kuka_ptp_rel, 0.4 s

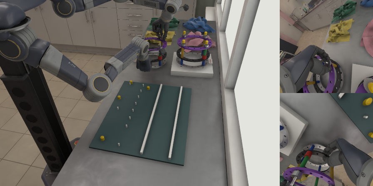R joints -4 54 -63 67 61 -64 153, 495 211 52, 12 94 -31, -4 -31 -95, 0, tips 15 39 123, 23 54 125, 6 52 126, -10 43 56, -22 42 51. L joints 27 93 -102 49 77 -112 139, 566 348 139, 0 0 -100, 53 -85 0, 21, tips 15 -28 125, 24 -63 126, 6 -64 126, -10 -40 66, -21 -39 59. Torso joints 650. Base. Camera 548 -823 641, -9 78 -62, 100 8 -4

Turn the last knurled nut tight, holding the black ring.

L: GRIP(4.7)
L: SET_thumb({thumb_x 0.8, thumb_y -8.4, thumb_z -0.5})
L: SET_index({index_x -0.5, index_y 0.3, index_z -1.5})
L: SET_middle({middle_x 0.0, middle_y -1.2, middle_z -0.5})
L: SET_ring({ring_x 0.1, ring_y 0.2, ring_z -3.1})
L: SET_little({little_x 0.7, little_y -0.1, little_z -3.0})
